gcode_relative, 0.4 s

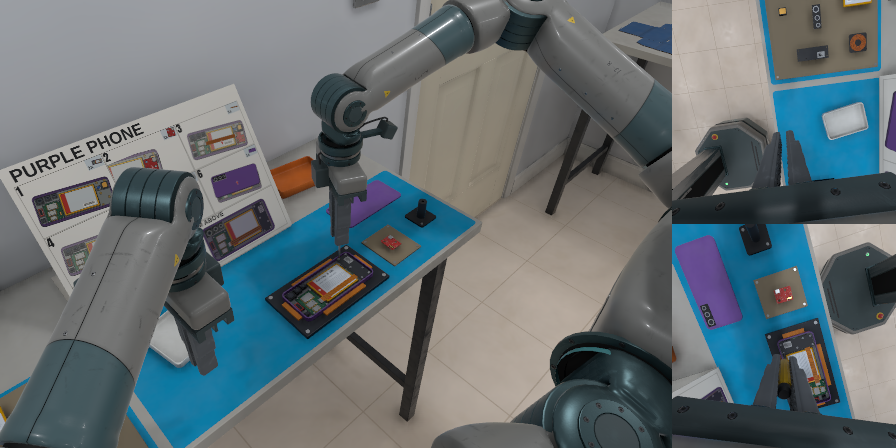R 557 56 933, 0 0 -100, -89 46 0, 14. L 477 391 976, 0 0 -100, 100 0 0, 9. Base. Camera 83 537 1545, 53 -53 -66, -70 -71 0

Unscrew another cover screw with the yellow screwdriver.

T1 G91 G1 X-0.2 Y0.8 Z-0.4 A-0.2 B0.1 C-50.8 S0.0
T2 G91 G1 X0.0 Y0.0 Z0.0 A0.0 B0.0 C0.0 S9.5
